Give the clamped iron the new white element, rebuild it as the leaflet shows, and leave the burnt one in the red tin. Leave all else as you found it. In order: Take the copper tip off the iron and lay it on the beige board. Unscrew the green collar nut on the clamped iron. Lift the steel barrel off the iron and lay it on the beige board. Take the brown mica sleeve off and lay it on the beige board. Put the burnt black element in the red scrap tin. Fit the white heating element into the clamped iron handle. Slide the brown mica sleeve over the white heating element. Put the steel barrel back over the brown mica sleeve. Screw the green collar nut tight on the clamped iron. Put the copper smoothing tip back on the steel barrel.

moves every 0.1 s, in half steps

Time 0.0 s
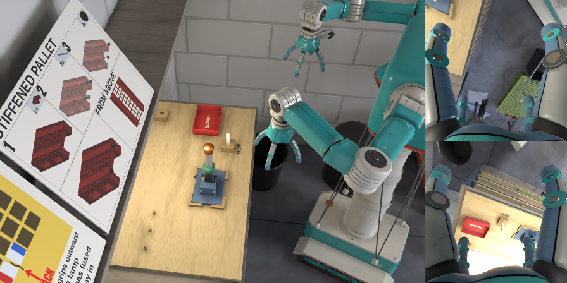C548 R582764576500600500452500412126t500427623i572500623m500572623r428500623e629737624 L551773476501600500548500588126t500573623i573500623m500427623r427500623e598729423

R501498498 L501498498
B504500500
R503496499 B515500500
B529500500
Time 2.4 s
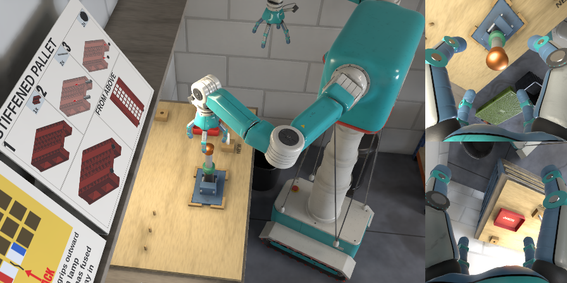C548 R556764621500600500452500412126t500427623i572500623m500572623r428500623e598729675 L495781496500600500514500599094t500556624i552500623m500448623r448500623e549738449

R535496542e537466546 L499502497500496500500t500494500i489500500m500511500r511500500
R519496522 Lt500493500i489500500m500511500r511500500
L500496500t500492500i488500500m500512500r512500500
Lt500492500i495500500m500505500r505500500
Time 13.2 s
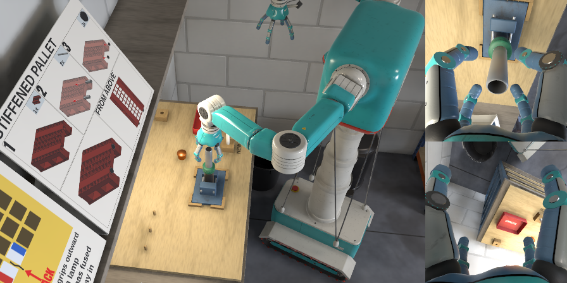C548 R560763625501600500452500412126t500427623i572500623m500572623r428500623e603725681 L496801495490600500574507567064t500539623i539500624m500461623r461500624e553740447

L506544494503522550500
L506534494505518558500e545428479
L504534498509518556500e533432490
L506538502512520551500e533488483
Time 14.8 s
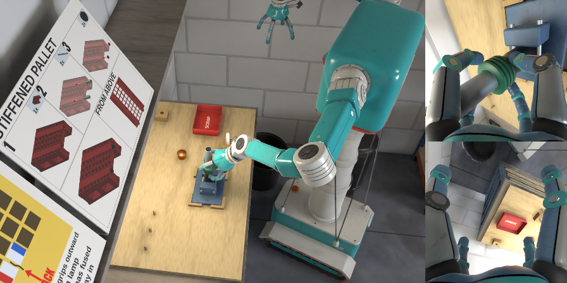C548 R560763625500600500452500412126t500427623i572500623m500572623r428500623e603724681 L497819495441578520575545549045t500530624i529500624m500471624r471500624e569740437

L502500501500488500500t500492497i490500496m500509497r510500496
L500498500500476500500t500481491i473500486m500525487r526500486
L499498502502460501500t500471482i460500472m500538473r540500472
L501496503502438501500t500469481i458500469m500540470r542500469
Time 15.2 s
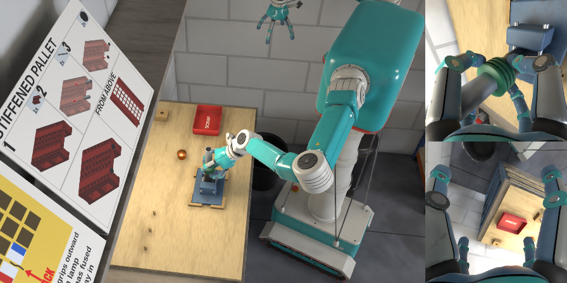C548 R560763625500600500452500412126t500427623i572500623m500572623r428500623e603724681 L497820495438578506562545564039t500528622i526500623m500475622r473500623e569749437

L503496507503420499500i460500471m500538473r541500470
L502496508503410502500t500470483r541500471
L504496512503406502500i462500473m500535475
L503496517503406502500m500533477e430564581
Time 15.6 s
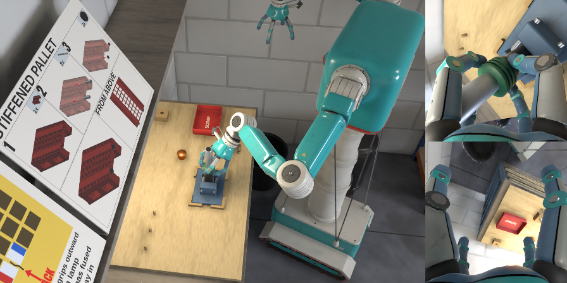C548 R560763625500600500452500412126t500427623i572500623m500572623r428500623e603724681 L496820494448579466510545589037t500528621i525500623m500477622r474500622e561772448

L500496519502408504500e417520579
L498494518502408504500i461501471m500535475r539501472e419502576
L495494518502408504500e424486572
L492494516499410504500e421452565
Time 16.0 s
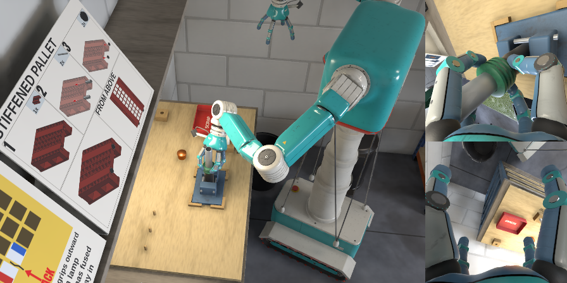C548 R560763624500600500452500412126t500427623i572500623m500572623r428500623e603724681 L497820494481578441452545575038t500527621i526500623m500476622r475500622e544773464

L490494515499410504500e426436561
L488494511499406504500i460500470m500537472e443448558
L487494508501406503500e458468553
L487494508499406502500e465472549
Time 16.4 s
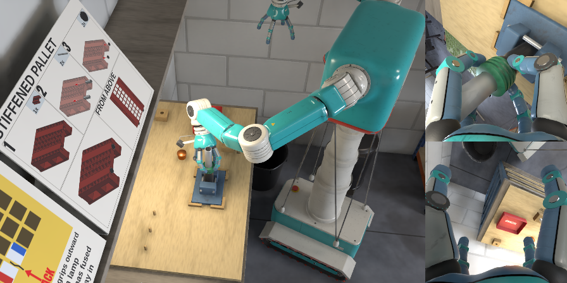C548 R560763625500600500452500412126t500427623i572500623m500572623r428500623e603724681 L497820494523578442415546527037t500527621i526500623m500477622r475500622e532762474

L488494504499406502500e470470542
L489494502498408503500e475468534
L488494499498408503500e480470527
L491492496497406501500e487474520
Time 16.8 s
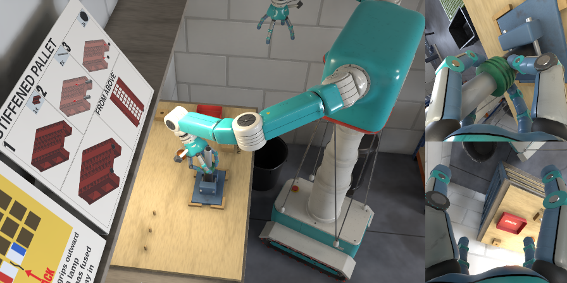C548 R560763625500600500452500412126t500427623i572500623m500572623r428500623e603724681 L496820495554578469417545467037t500527621i526500623m500476622r476500622e528755480

L492492494498406499500e493484510
L494494494500406500500
L497494491500404500500
L498496489500404500500m500535474
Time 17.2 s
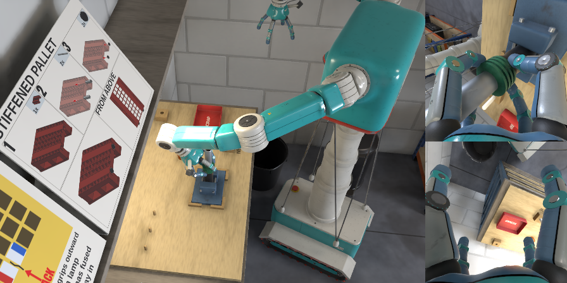C548 R560763625500600500452500412126t500427623i572500623m500572623r428500623e603724681 L496820495561578510456544422037t500528621i526500623m500477622r475500622e529753477

L501496488499404497500
L502498487499404497500
L504498486501404498500i460501470m500534476r538501472
L508498488502404497500
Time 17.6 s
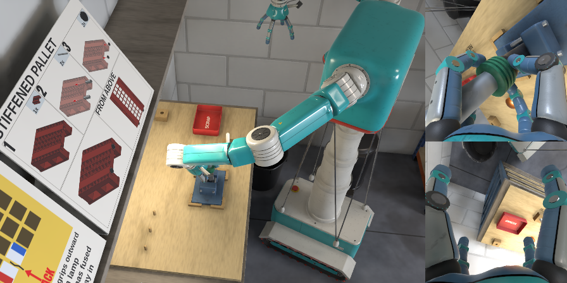C548 R560763625500600500452500412126t500427623i572500623m500572623r428500623e603724681 L495820495540579547516544412037t500528621i526500623m500477622r476500622e538751462

L509496489502406497500
L511496491504408498500
L512496493504412498500
L512496496504428498500
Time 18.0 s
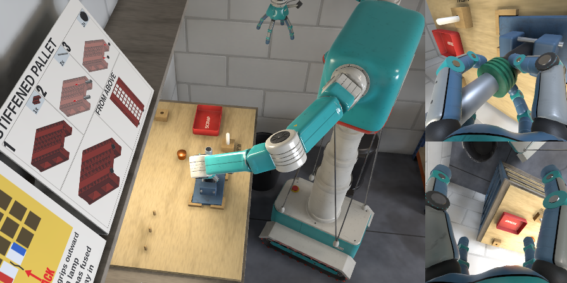C548 R560763625501600500452500412126t500427623i572500623m500572623r428500623e603724681 L496819495509579561561544434038t500529621i524500622m500477622r475500622e551740448

L511498495504450498500i462501472m500534475r540501471
L511498495504472498500i462501472r540501471
Li464502474m500532477r541502471
Lt500468483i464502474r541502471
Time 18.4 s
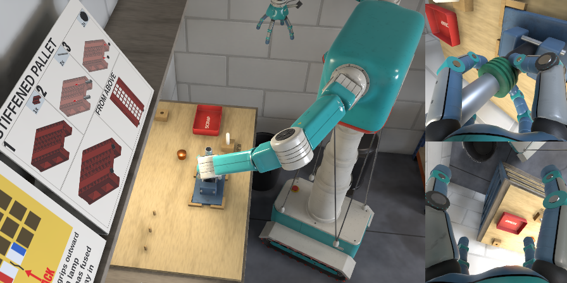C548 R560763625501600500452500412126t500427623i572500623m500572623r428500623e603724681 L495819495495579562574545449037t500529621i524500622m500478622r474500622e554735446

Li463502473r541502470
L509498494t500476490i472502483m500525485r532502482
L507494493504494498500t500493498i491501497m500508497r511501497
L504492491504492498500t500501500i501500500m500499500r499500500
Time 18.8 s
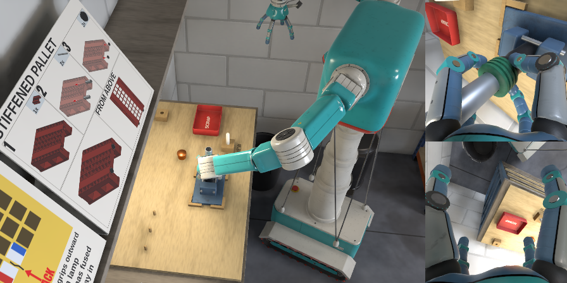C548 R560763625501600500452500412126t500427623i572500623m500572623r428500623e603724681 L495819495495578562575544450039t500530621i525500623m500477622r473500623e554735446

L503492492503496499500t500502500i502500500m500498500r498500500
L503492492501504498500t500503500i502500499m500498499r498500500
L500494493500524500500t500504500i504500499m500497499r496500499
L496496495500548500500t500510501i513500500m500487500r490500500
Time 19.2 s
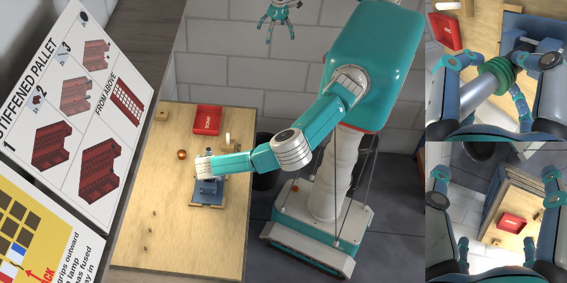C548 R560763625500600500452500412126t500427623i572500623m500572623r428500623e603724681 L496818494503578563568544441049t500534622i530500623m500472622r469500623e553736446

L492498497500576500500t500507501i514500500m500485500
L491498499499598502500t500503501i510500500m500488500r494500500
L491496503499610502500i503500500m500496500r498500500
L493496507498614499500i499500500
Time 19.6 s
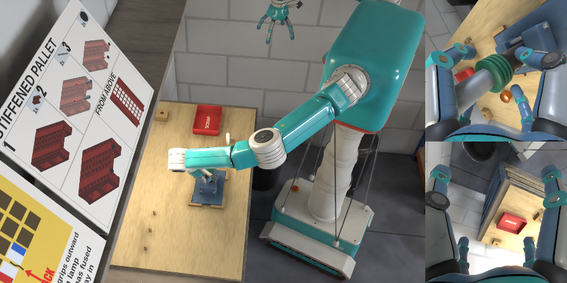C548 R560763625500600500452500412126t500427623i572500623m500572623r428500623e603724681 L495819494545578544510545411066t500539623i540500623m500460623r461500623e540750459

L496494509498614499500
L499494509500614500500
L499494509499616502500
L501494510499616502500
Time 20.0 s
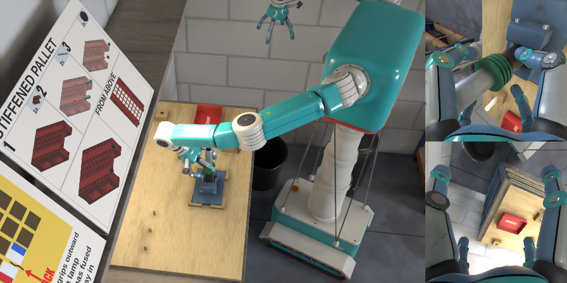C548 R560763625500600500452500412126t500427623i572500623m500572623r428500623e603724681 L495819495563578494438545435065t500539623i539500623m500461623r461500623e528754480

L502494511499614502500e483472525
L506496509497614501500e490468508
L507496507499614502500e499470490
L510496507500614500500
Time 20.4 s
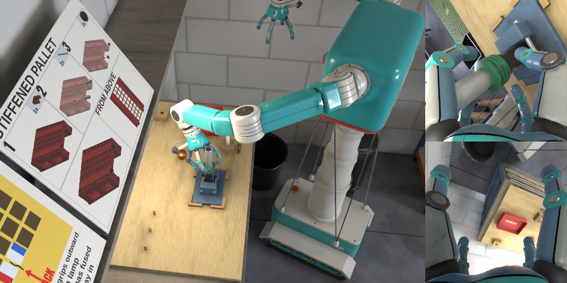C548 R560763625500600500452500412126t500427623i572500623m500572623r428500623e603724681 L495818496535578448411544506065t500539623i539500623m500461623r461500623e526748482

L511494505500612500500
L512496503500612500500
L511496502499614502500
L510496499499614502500
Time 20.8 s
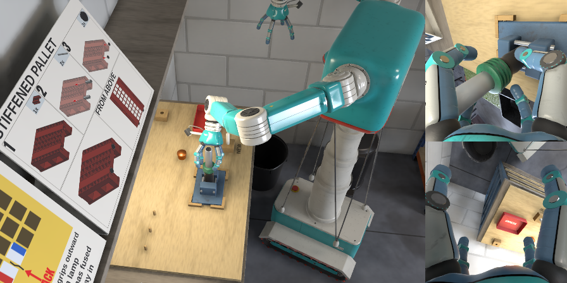C548 R560763625501600500452500412126t500427623i572500623m500572623r428500623e603724681 L496818496482578439447544573065t500539623i539500623m500461623r461500623e529742473

L512498496498612499500
L511498495498612499500
L507496493500614500500
L506496492500606500500
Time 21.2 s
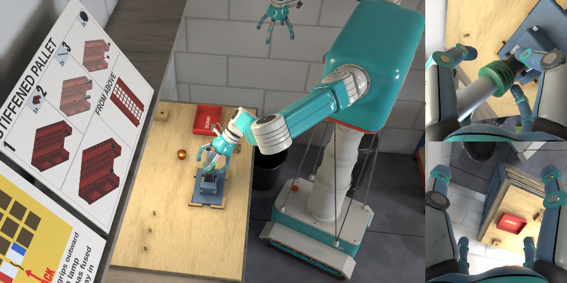C548 R560763625501600500452500412126t500427623i572500623m500572623r428500623e603724681 L497819496446578468512544589065t500539623i539500623m500461623r461500623e541733458

L504496493497572501500t500492499i488500498m500511499r512500498
L502496497499540502500t500498500i498500500m500502500r502500500
L498496499500528500500t500490498i485500497m500515497r515500497
L498496496500526500500t500502501i503500501m500497501r498500501
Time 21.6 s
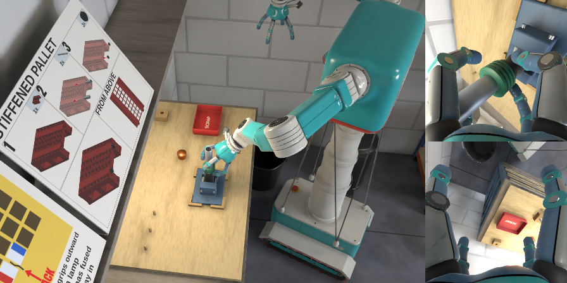C548 R560763625500600500452500412126t500427623i572500623m500572623r428500623e603724681 L497819495438578494548545575051t500532622i530500622m500467622r466500623e549728451

L501496496500526500500i504500501r497500501
L499496497500526500500m500494501
L499498497500526500500m500497500
L501500496501524498500t500499500i499500500m500501500r501500500e523500484
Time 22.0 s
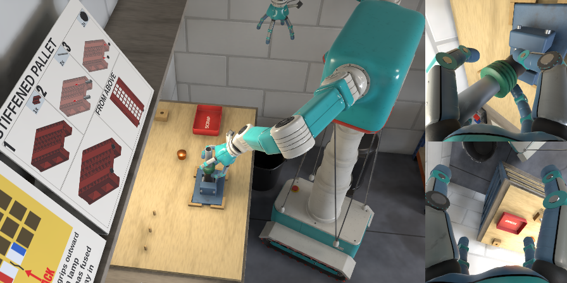C548 R560763625500600500452500412126t500427623i572500623m500572623r428500623e603724681 L497818496438578507562545564060t500536623i536500623m500462623r463500624e553725448

L502498494500526500500i499500500r502500500
L502496494500528500500e525502483
L501496496502528501500
L501498496500526500500m500501500
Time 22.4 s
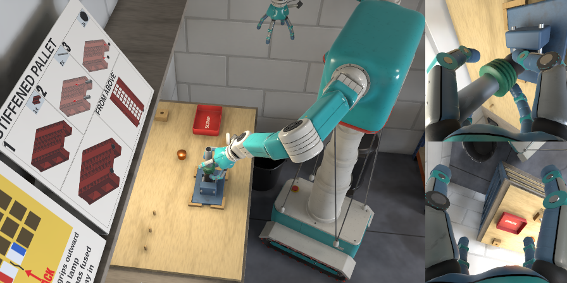C548 R560763625500600500452500412126t500427623i572500623m500572623r428500623e603724681 L497819495440578518573544552057t500535623i535500623m500464623r464500624e558725445

hold
hold
L501496498
hold
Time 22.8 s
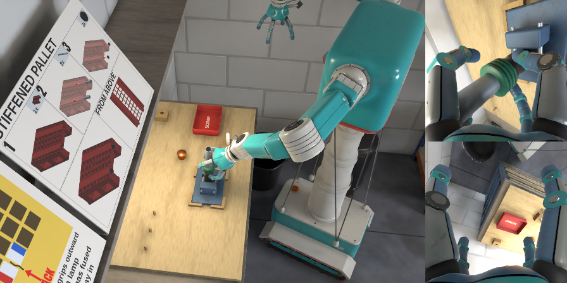C548 R560763625500600500452500412126t500427623i572500623m500572623r428500623e603724681 L497818495441578521576544547057t500535623i535500623m500465623r465500624e559725444

hold
L502498497502498501500t500493500i493500500m500507500r508500500
L503500492502494501500t500492500
L503502492502492501500t500495499i493500499m500507499r508500498
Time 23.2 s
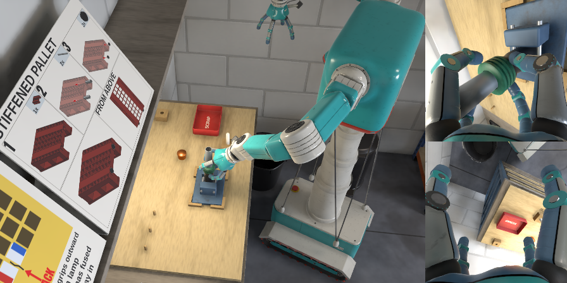C548 R560763625500600500452500412126t500427623i572500623m500572623r428500623e603724681 L497819494441578520575544550046t500530624i530500623m500470623r470500624e559725444

L501498496501490503500t500493498i489500497m500511497r512500496
L501496498500476500500t500490496i485500494m500514495r514500494
L502496501500460500500m500512496r512500496
L502494504502438501500e489566498
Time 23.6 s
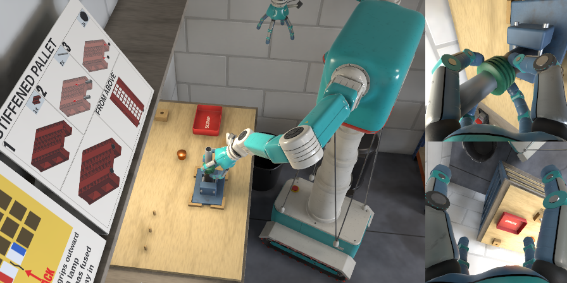C548 R560763625500600500452500412126t500427623i572500623m500572623r428500623e603724681 L497819494437578506561544565042t500529623i529500622m500473622r473500622e559730443

L503494507502418501500m500510496
L502494508503408499500
L502494508503404499500
L502494511501402498500e447604566
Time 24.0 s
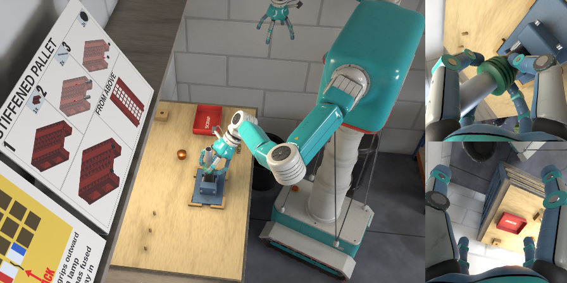C548 R560763625500600500452500412126t500427623i572500623m500572623r428500623e603724681 L497819494448578465505544590041t500528622i529500622m500474622r473500622e553754448

L501494513501402498500e434560578
L498494513500404500500e427516581
L497492512500404500500e432492577
L495492511502404501500e439474570
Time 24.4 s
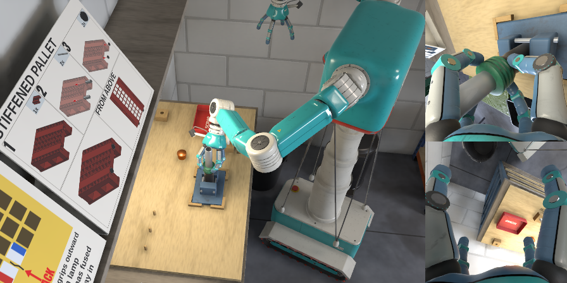C548 R560763625500600500452500412126t500427623i572500623m500572623r428500623e603724681 L497819495487578439443545569042t500528622i529500622m500472622r474500622e538761465

L492492512502404501500m501512496r510501496e447468566
L492492509502404501500e456466560
L492492509502404501500e462460554
L490492508502402501500e467462550
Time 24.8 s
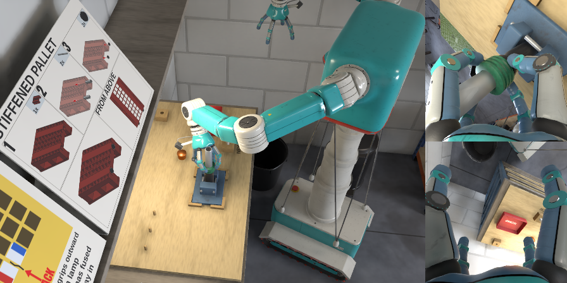C548 R560763625500600500452500412126t500427623i572500623m500572623r428500623e603724681 L497819495532577445412545513041t500528622i530500622m500473622r474500622e529753477

L489492505502402501500t500493498m501512496e480474537
L491492503501402503500i484500495m502512496e489496524
L492492502501402503500i485500495m502512496
L493492500502402501500m502511496
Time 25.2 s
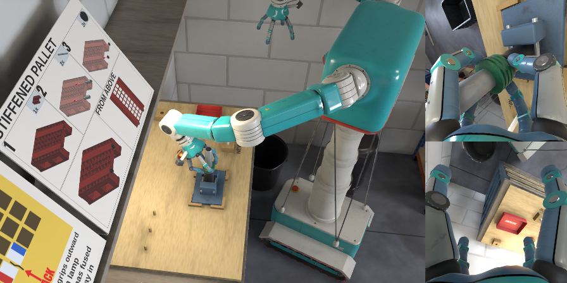C548 R560763625500600500452500412126t500427623i572500623m500572623r428500623e603725681 L496819495558578475422545457042t500528622i531500623m500473622r475500622e526752482

L495494497502402501500m502511495r508501497
L497494493502402501500m502511496
L501496491500402500500i482501494m503509497r505501499
L504496491500402500500i481501494m503509497
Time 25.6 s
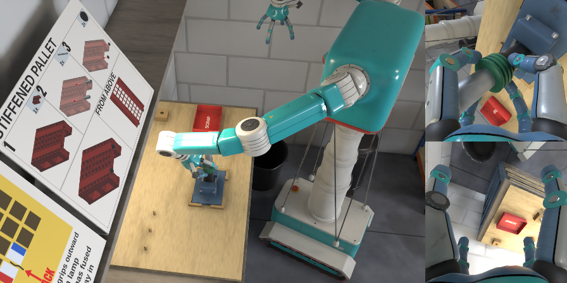C548 R560763625500600500452500412126t500427623i572500623m500572623r428500623e603724681 L495819495557578525478544413041t500529622i532500623m500474622r476500622e530753474

L506496492503400499500i480501493m504509497r505501498
L507498493503400499500i480501493m504509497r506501498
L509498494501402498500i482501494m504508497r506501498
L511496495501404498500i483501494m504509497r506501498
